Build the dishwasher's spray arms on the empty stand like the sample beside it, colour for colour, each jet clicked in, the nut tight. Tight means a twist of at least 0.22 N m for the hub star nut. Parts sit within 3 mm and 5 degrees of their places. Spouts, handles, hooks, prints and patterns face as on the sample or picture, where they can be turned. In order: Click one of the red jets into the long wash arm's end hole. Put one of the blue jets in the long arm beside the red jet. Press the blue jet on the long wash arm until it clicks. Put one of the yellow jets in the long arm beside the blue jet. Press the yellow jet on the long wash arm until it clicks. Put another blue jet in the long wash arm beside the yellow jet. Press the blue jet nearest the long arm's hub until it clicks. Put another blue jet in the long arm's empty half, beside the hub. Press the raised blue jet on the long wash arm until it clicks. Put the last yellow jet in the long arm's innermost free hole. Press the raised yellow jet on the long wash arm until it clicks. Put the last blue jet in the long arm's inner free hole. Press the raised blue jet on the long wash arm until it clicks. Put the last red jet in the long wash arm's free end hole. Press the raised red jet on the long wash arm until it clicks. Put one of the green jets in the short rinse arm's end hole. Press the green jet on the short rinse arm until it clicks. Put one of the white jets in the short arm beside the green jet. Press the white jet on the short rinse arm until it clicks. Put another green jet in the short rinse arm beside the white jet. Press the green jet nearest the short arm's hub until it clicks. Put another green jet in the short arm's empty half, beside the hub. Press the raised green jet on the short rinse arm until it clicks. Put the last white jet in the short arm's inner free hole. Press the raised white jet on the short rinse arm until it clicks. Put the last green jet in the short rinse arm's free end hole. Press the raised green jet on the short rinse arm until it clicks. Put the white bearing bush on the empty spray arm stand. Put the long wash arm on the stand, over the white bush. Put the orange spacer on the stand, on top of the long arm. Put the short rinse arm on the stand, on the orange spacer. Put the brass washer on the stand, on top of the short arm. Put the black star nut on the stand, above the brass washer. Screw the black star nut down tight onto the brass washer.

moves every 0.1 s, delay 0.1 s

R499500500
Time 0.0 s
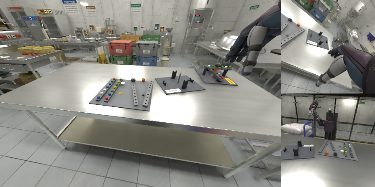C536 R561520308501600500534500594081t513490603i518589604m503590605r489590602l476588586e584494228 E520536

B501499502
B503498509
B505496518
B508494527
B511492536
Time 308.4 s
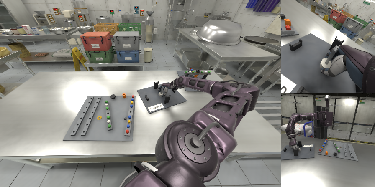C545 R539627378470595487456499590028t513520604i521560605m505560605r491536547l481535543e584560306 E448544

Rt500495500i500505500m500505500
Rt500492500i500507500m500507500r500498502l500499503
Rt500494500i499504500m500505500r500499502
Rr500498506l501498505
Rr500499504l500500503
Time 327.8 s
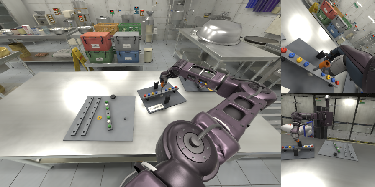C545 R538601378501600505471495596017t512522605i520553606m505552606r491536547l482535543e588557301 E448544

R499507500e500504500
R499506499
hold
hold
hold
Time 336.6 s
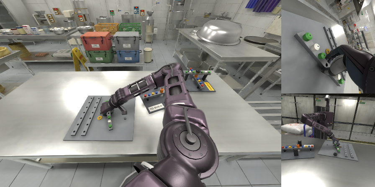C544 R448628334485595529407496465020t513521605i520553606m505555605r492534556l482532550e536559338 E448544

Rr500500497
R500497499i499493498m499493497l501500498
R501491500r500500498l501500498
R506485502t501511497m500494498r500500498l500500498
R515484506t500509498i499494499r500500498l500500498
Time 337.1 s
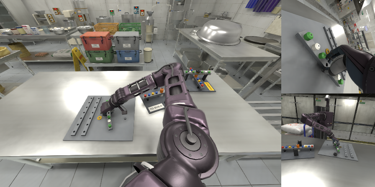C545 R449627334485595529406496465018t513523604i520553606m505553605r492533553l483533547e536558338 E448544

R527484512r500500498l500500498
R539486517t501512497i499494498r500500498
R546487520t501514497m500494498r500500498l500501498
R550487522t501514496i499493498r500501498
R549487523501499500500
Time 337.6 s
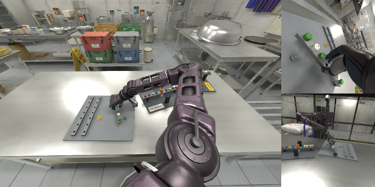C545 R465620342485595529406496465018t513522605i520553606m505553605r492533550l482533544e554555332 E448544

R549488522m500493497l500501499
R549487523r500501499e533509473
R549487523e528511475
R548488522
R549488523500499499500
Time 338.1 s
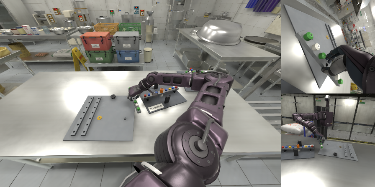C545 R491613354485594529407496464018t513523605i520553606m506553605r492535548l482534543e574559319 E448544

R549487523r499501499l500501500
R549487523
R549487524
R549488524e502504497
R547489522500499499500
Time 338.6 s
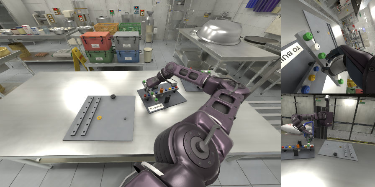C545 R517607367484594529407496463018t513523605i520553606m506553605r491536547l482535543e581562310 E448544

R544489521e498489504
R535490517e497483506
R523493512e496487506
R511496507e496493506
R504498502e498496503
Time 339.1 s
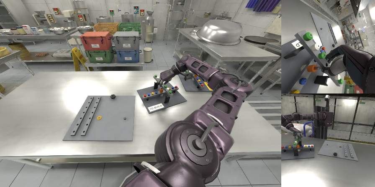C545 R537602377484594529408495462018t513523605i520553606m506553605r491536547l482535543e580558311 E448544

hold
hold
hold
hold
R498499500
hold
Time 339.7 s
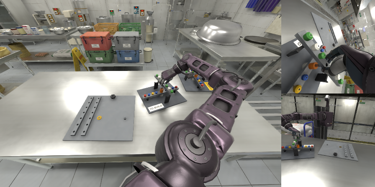C545 R539602377485595529407496462018t513523605i520553606m506553605r491536547l482535543e580557312 E448544

R498499500
R498499499
hold
hold
R498502499501500501500
